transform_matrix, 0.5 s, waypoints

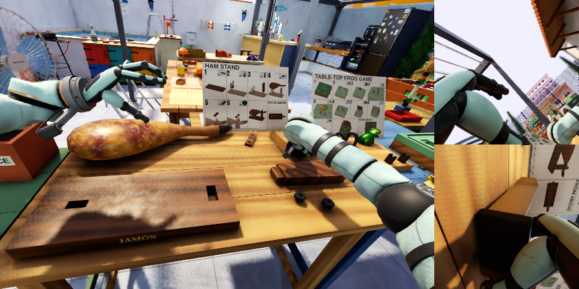R 751 -515 32, -10 -70 -71, 100 -6 -8, 56, tips 12 5 105, 18 74 105, 4 73 105. L 643 3 270, -5 -90 -42, 3 42 -91, 79, tips 13 7 104, 18 -83 106, 4 -86 105. Base. Head -15 13. Camera 277 -25 402, 80 -25 -54, -24 -97 9
right matrix: -0.011 0.995 -0.096 0.751 0.709 -0.060 -0.702 -0.515 -0.705 -0.076 -0.705 0.032; gripper: 0.056; thumb: 0.012 0.005 0.105; index: 0.018 0.074 0.105; middle: 0.004 0.073 0.105
left matrix: -0.998 0.030 -0.051 0.643 0.059 0.423 -0.904 0.003 -0.006 -0.906 -0.424 0.270; gripper: 0.079; thumb: 0.013 0.007 0.104; index: 0.018 -0.083 0.106; middle: 0.004 -0.086 0.105
base: 0.000 0.000 0.000
head: -0.262 0.228

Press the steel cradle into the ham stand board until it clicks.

right matrix: -0.011 0.995 -0.096 0.750 0.709 -0.059 -0.702 -0.515 -0.705 -0.076 -0.705 0.032; gripper: 0.043; thumb: 0.013 0.011 0.105; index: 0.018 0.066 0.105; middle: 0.004 0.065 0.105
left matrix: -0.999 0.019 -0.049 0.644 0.052 0.426 -0.903 0.003 0.004 -0.904 -0.427 0.269; thumb: 0.013 0.006 0.105; index: 0.018 -0.085 0.106; middle: 0.004 -0.085 0.105
